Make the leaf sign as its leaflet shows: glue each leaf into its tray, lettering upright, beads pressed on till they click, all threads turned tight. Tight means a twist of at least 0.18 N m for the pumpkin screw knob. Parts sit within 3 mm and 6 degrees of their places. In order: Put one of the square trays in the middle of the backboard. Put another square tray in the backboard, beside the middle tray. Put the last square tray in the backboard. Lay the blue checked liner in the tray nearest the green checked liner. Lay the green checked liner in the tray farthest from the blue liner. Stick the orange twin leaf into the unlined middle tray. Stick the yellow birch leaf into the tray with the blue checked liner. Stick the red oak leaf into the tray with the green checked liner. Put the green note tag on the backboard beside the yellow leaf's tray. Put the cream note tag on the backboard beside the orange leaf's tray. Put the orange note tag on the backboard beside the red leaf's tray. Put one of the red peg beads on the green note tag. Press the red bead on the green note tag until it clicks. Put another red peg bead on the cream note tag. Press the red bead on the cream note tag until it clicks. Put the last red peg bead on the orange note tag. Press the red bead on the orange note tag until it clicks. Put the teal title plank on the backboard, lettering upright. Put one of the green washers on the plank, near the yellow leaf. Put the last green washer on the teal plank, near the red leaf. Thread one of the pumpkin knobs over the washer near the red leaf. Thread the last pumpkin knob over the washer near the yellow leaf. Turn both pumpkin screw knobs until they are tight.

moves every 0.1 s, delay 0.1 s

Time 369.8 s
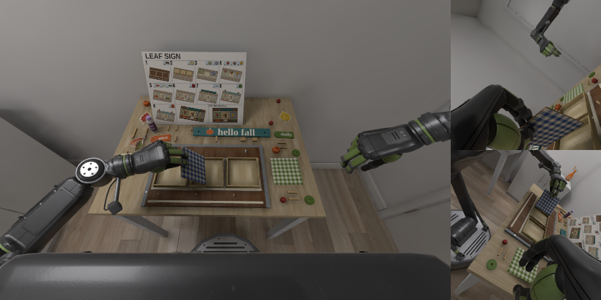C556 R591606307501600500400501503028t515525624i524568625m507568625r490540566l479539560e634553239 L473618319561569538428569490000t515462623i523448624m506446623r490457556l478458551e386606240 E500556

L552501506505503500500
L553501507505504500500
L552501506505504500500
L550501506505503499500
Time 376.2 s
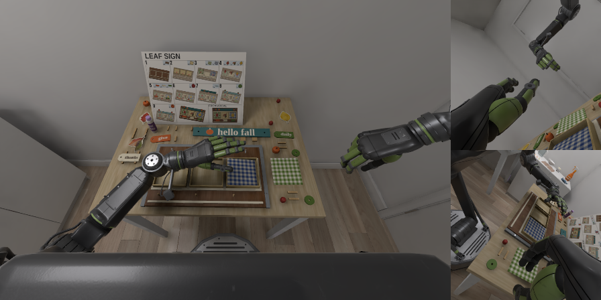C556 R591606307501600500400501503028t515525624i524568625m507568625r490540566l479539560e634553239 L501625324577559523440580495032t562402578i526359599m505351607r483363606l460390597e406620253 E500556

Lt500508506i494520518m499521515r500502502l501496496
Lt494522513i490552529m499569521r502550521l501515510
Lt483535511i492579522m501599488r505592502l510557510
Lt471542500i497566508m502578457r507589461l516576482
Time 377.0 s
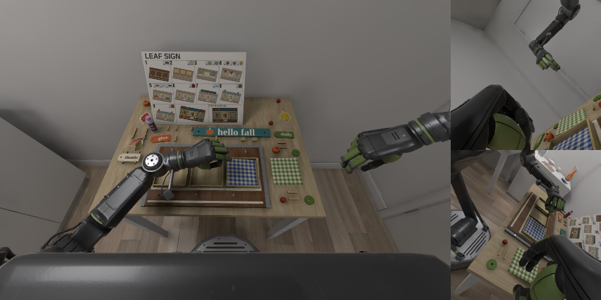C556 R591606307501600500400501503028t515525624i524568625m507568625r490540566l479539560e634553239 L501625324577559523441580495000t524452583i517446626m506457579r490460568l477461562e406620253 E500556

L499500501499501503500t498503498i501505498
L500501503498502508500
L500502505497502513500
L500503506497502516500
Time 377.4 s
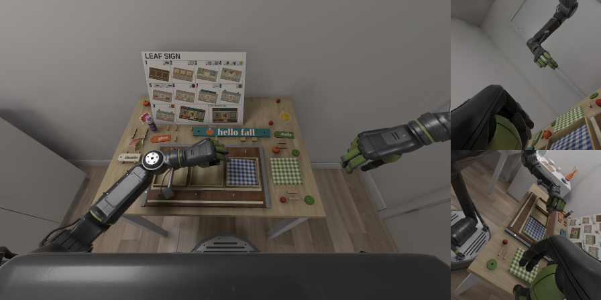C556 R591606307501600500400501503028t515525624i524568625m507568625r490540566l479539560e634553239 L501626325573566520434575494000t521456581i518452624m506456575r490460566l478461560e403616260 E500556

L500504506497503516500
L500504507496503516500
L499504507496503517500
L499504506497503517500
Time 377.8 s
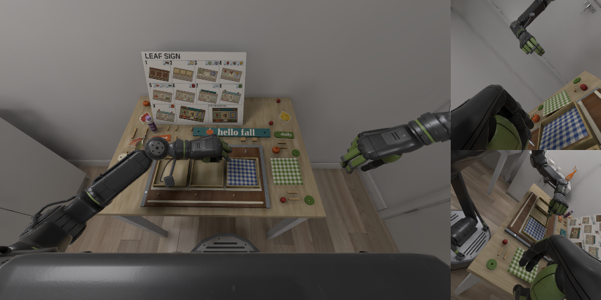C556 R591606307501600500400501503028t515525624i524568625m507568625r490540566l479539560e634553239 L501629328555583513417556494000t521456581i518452624m506456574r490460566l478461560e401608272 E500556

L500504506497503517500
L501504506497503517500
L501504507497503516500
L500504506497503516500
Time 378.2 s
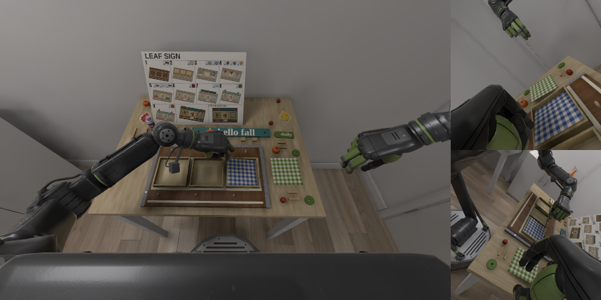C556 R591606307501600500400501503028t515525624i524568625m507568625r490540566l479539560e634553239 L500632331532595507405532496000t521456581i518452624m506456574r490460566l478461560e405602284 E500556

L500504506497503517500
L501505506497503517500
L500507506497502514500
L500511504498501510500
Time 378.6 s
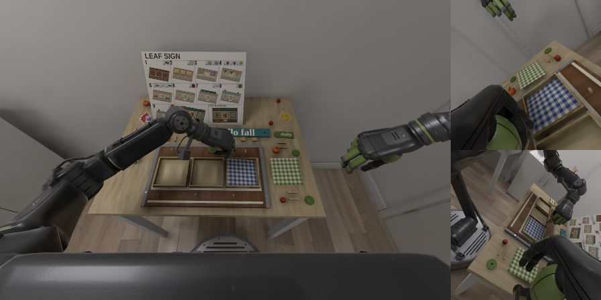C556 R591606307501600500400501503028t515525624i524568625m507568625r490540566l479539560e634553238 L500634334508600501400508499000t521456581i518452624m506456574r490460566l478461560e412597294 E500556

L499510501499501506500
hold
hold
L499499499
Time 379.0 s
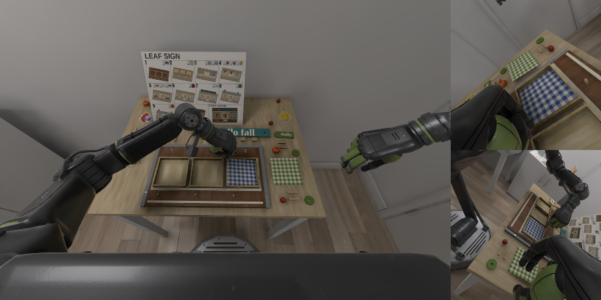C556 R591606306501600500400501503028t515525624i524568625m507568625r490540566l479539560e634553238 L499638334500600499400500500000t521456581i518452624m506456574r490460566l478461560e414597295 E500556

hold
L500502499
L500507499
L500509499
L501508499501500500500
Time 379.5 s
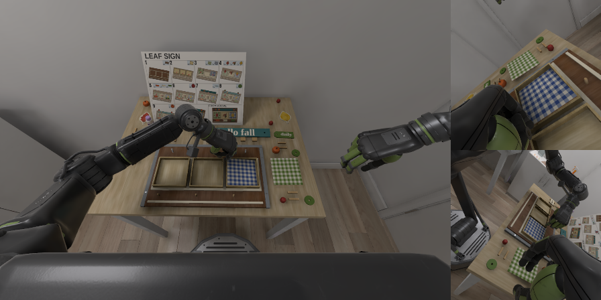C556 R591606307501600500400501503028t515525624i524568625m507568625r490540566l479539560e634553238 L499641334500600499400500500000t521456581i518452624m506456574r490460566l478461560e414598295 E500556

L502505499
L503501499
L503499499
L503499499
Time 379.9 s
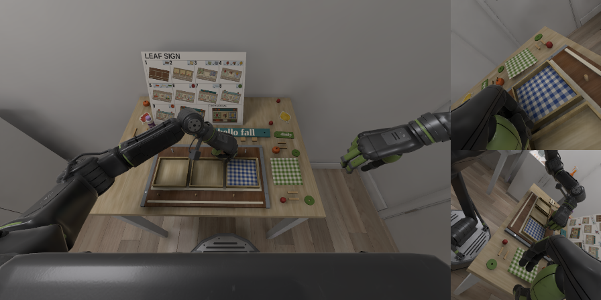C556 R591606307501600500400501503028t515525624i524568625m507568625r490540566l479539560e634553238 L501642334500600500400500500000t521456581i518452624m506456574r490460566l478461560e415599295 E500556

L502499499
L499498499
L498492499
L498481499
